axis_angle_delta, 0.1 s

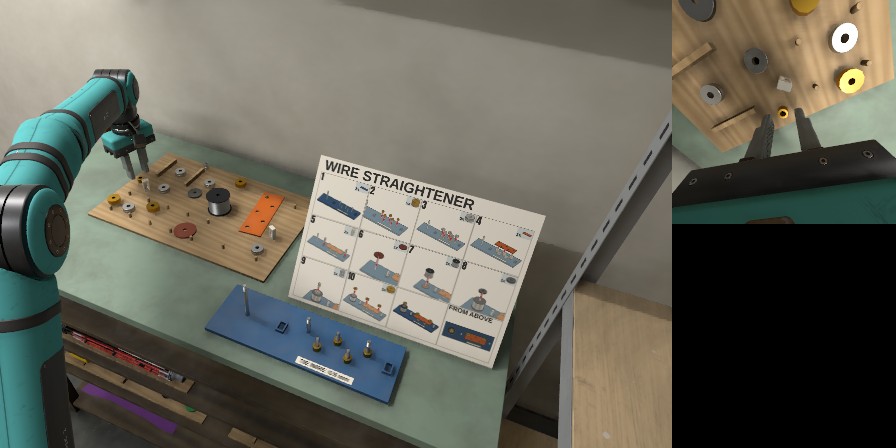R 928 120 44, 0 0 -100, -80 60 0, 30. Camera -41 -347 763, 74 -4 -67, 1 -100 7

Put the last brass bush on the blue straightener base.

position: 0.0 -0.2 -0.7; rotation: 0.99 0.05 -0.14 0.1
